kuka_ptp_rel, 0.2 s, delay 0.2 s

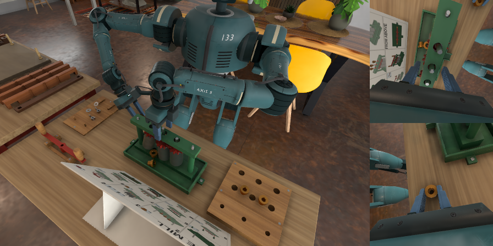R joints 88 89 -122 128 -76 38 -60, 298 -239 825, 10 61 -79, 99 -16 0, 28. L joints 93 9 -84 83 93 -95 -24, 456 -31 983, -1 -2 -100, -99 14 1, 54. Torso joints 360. Base. Camera 846 181 1475, -66 -24 -72, -38 92 5

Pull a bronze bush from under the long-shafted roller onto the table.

R: GRIP(46.3)
